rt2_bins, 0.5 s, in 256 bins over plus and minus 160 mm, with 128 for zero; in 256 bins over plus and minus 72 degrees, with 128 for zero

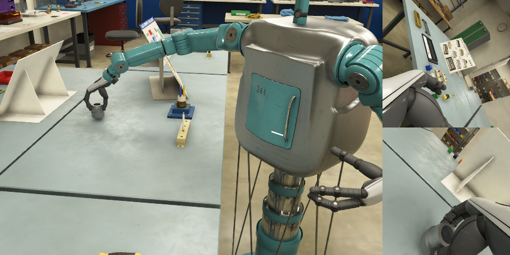R 422 -711 53, 0 0 -100, 77 -63 0, 39, tips 15 20 124, 24 74 125, 7 74 125. L 332 353 249, 36 -93 5, -87 -32 38, 96, tips 15 12 123, 21 -106 124, 4 -106 125. Base. Camera 913 716 619, -52 -75 -41, -83 56 2

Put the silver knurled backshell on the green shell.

0 120 131 210 129 128 134 190 128 128 128 128 128 128 128 128 128 128 128 128 128 128 128 0 128 128 128 128 128 128 128 128 128 128 128 128
